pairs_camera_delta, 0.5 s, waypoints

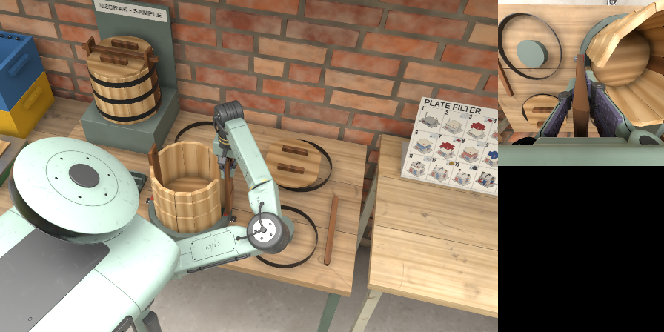R -65 17 1550, -4 66 75, -97 -20 13, 12. Base. Camera 1423, 3 -66 -75

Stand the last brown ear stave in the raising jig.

position x=-23 y=-2 z=+6 rotation rx=+0.0 ry=+0.0 rz=+0.0 grip=-11 | base forward=+0 left=+0 turn_left=+0.0
